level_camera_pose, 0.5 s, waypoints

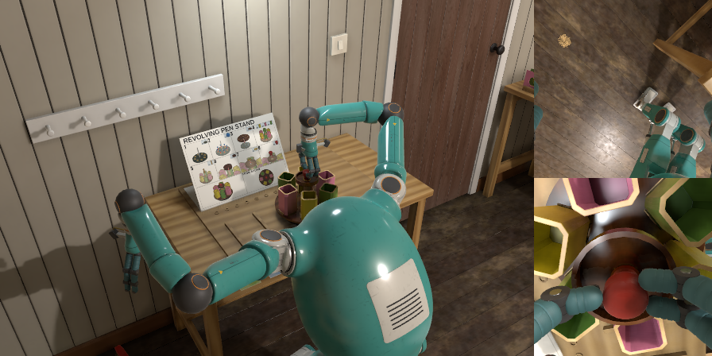R 119 1033 1599, -1 100 0, 35 0 -94, 27, tips 0 -23 129, 12 19 131, -12 24 132. L -381 989 1054, 0 100 0, 32 0 95, 126, tips 0 75 145, 12 -74 147, -12 -74 147. Base. Camera 1998, -2 55 84, 100 3 0
R530758650499600500535500406027t500500500i500500500m500500500 L405747514500600500532500595126t500500500i500500500m500500500 B500500500

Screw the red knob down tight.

R530755650499600500534500406036t500495500i500507500m500503499
